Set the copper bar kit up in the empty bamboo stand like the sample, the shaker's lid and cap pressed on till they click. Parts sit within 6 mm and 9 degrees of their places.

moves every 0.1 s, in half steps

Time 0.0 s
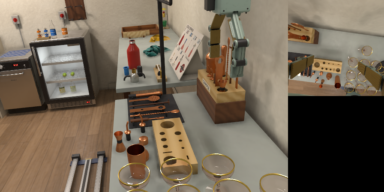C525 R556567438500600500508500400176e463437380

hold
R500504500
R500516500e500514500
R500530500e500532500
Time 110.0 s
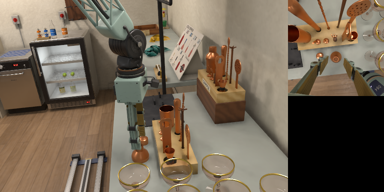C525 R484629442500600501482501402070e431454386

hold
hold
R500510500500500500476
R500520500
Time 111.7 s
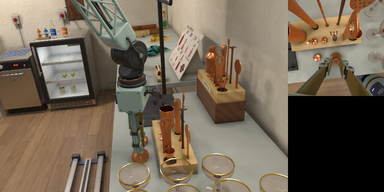C525 R484637442500600500482500402028e435457391

hold
R500492500
R500480500
R502458507
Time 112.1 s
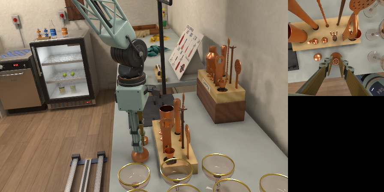C525 R484635442500600500482500402028e434457390

R511438518500496500500
R520422536499492502500
R531414552499488502500
R541416566499484502500
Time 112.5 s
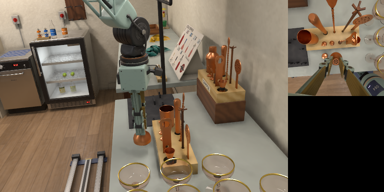C525 R488619449500600500488500401028e429453386

R548420571500484500500
R557432576503484499500
R566446579503484499500
R569462578503486499500
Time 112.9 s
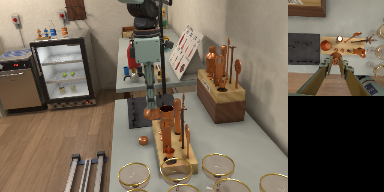C525 R500603465499600500500500400028e433457391

R566474573501488498500
R554492558501490496500
R539514542503492497500
R522526524
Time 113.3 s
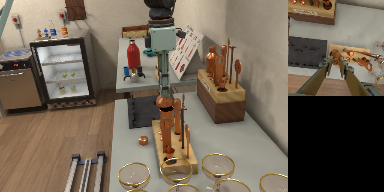C525 R511601477499600499508499400028e441464400

R508524509
R502518501
R501510498
R500504500
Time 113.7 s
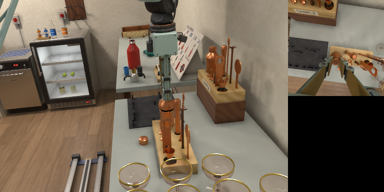C525 R512605479500600500508500400028e442465401

hold
hold
hold
R500504500499500502500
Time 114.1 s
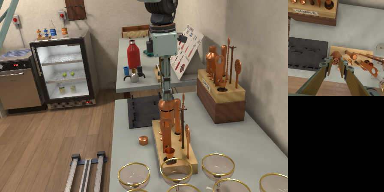C525 R512605479500600500508500400028e442465402

R500508500499498504500
R500512500
R500512500
R500514500
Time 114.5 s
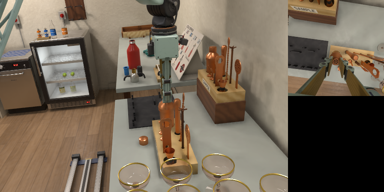C525 R512608479498600500509500400028e443466403

R500518500
R500518500
R499518497
R499524497
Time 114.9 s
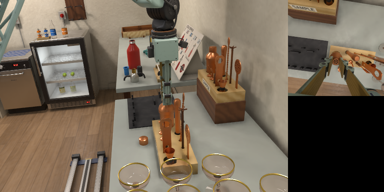C525 R512610479499600500509500400028e444467403

R500530500
R500534500
R500536500
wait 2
R499528497
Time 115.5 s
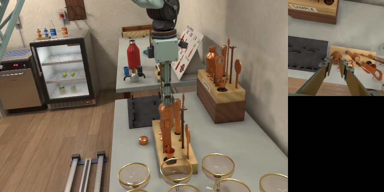C525 R512610479499600500509500400028e444467404

R499522497
R499512497
R500506500
R500504500
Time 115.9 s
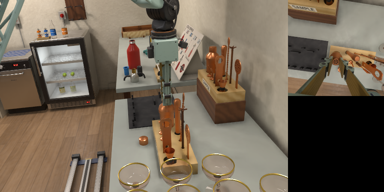C525 R512610479499600500509500400028e444467403

hold
hold
R499504497500500500524
hold
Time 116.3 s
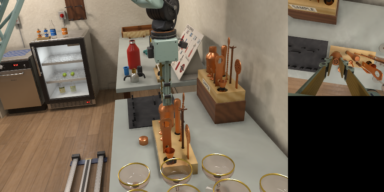C525 R512610479499600500509500400029e444467403

hold
hold
hold
hold
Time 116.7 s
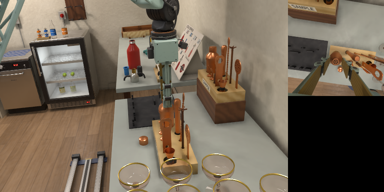C525 R512611478499600500509500400052e444467403

R502492501
R502480501
R492468499
R477464499
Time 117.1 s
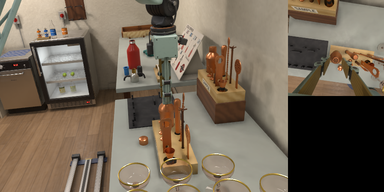C525 R511606478499600500509500400052e443466402

R460478495
R441512489
R433550480500500500500
R439576469
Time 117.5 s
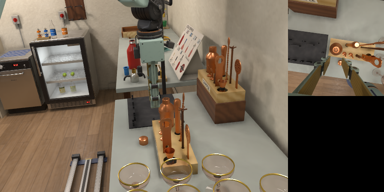C525 R499611475500600500509500400052e436461400

R449590462500500500500
R456594462
R461582464
R470568471
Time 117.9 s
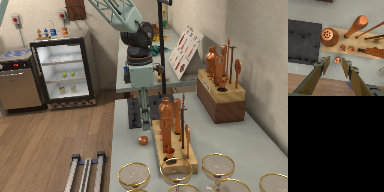C525 R490630467500600500509500400052e436462402

R478548478
R485530487
R492516493
R497506497500502500500
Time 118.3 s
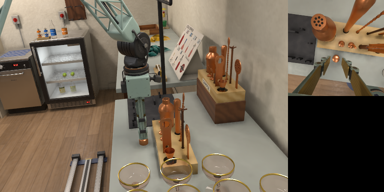C525 R487636465500600500509500400052e437464403

hold
hold
hold
R500510500
R500522500
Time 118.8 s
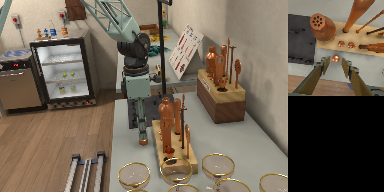C525 R487637465500600501508500400052e437464404

R500534500
R500538500
R502530501
R500520500
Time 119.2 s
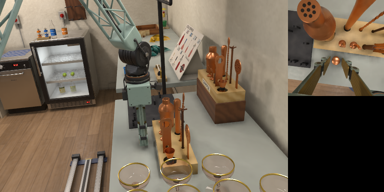C525 R487644465500600500508500400052e440467407

hold
R500504500
hold
hold
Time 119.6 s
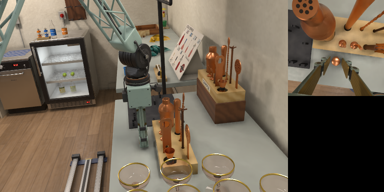C525 R487645465500600500508500400052e441468408

R500500500498500499470
hold
hold
hold
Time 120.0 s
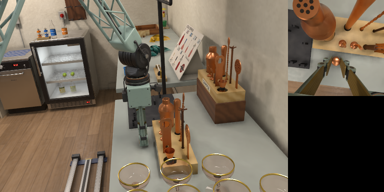C525 R487645465500600500508500400036e441468408

hold
hold
R500498500
R500488500
R500474500
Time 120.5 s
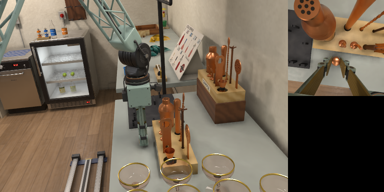C525 R487644465500600500508500400035e440467408

R506450502500498500500
R515430507500496500500
R527410513499490502500
R537402516499486502500
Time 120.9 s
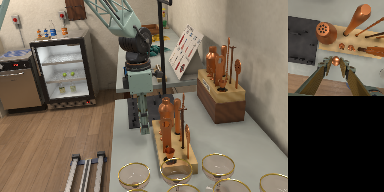C525 R490630466501600500512500401035e436462401

R542396520499486502500
R546396522500484500500
R551402525498484499500
R554410528498484499500
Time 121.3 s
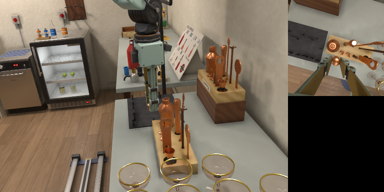C525 R500607471500600500523500403035e434459396

R558434534500484500500
R557464538501486498500
R544498532501492498500
R527518520501496498500
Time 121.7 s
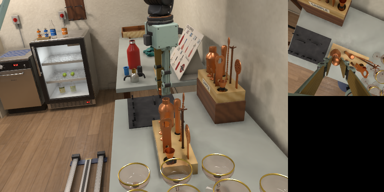C525 R511598478499600499533499405035e440463399

R514524509
R503518503503498499500
R500510500
R500506500
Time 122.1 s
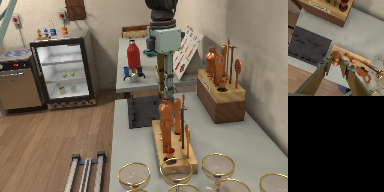C525 R513602479500600500534500406035e441464401

hold
hold
hold
R499504502
R497508501
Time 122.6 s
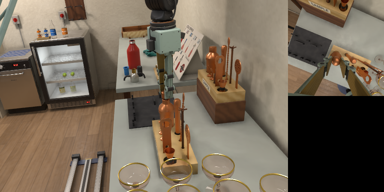C525 R513602479500600500534500406035e441464401

R497512501
R500512500
R500516500
R500518500
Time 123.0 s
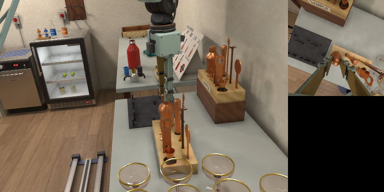C525 R512605479500600500534500406035e442465402

R500516500
R500512500
R500506500
hold
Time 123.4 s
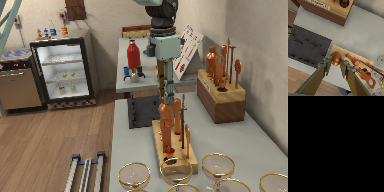C525 R512608479500600500534500406035e443466403

hold
hold
R500502500500500500511
hold
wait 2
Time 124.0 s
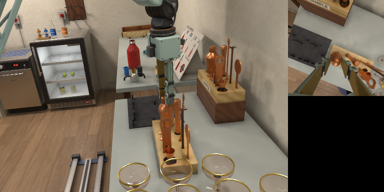C525 R512608479500600500534500406047e443466403

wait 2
R500494500
R500486500
R500478500
R500472500
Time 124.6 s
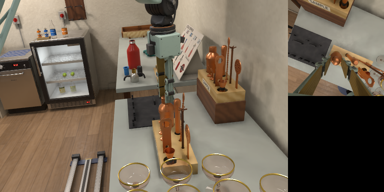C525 R512606479500600500534500406047e442465402

R500474500
R500484500
R500494500
R500498500
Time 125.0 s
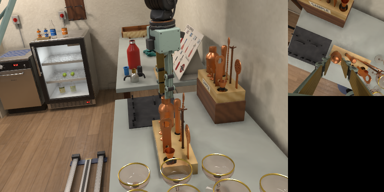C525 R512602479500600500534500406047e441464401

hold
hold
R500500500500500500467
hold
hold
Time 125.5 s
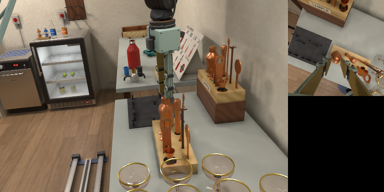C525 R512601479500600500534500406035e441464401

hold
hold
hold
R500502500
R500508500
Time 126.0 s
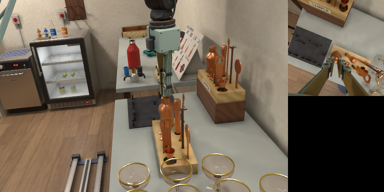C525 R512602479500600500534500406014e441464401

R498514499
R498520499
R498520499
R500524500
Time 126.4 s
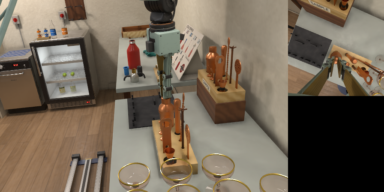C525 R512604479500600500534500406014e441464401

R500532500497502501500
R500536500
R500538500
hold
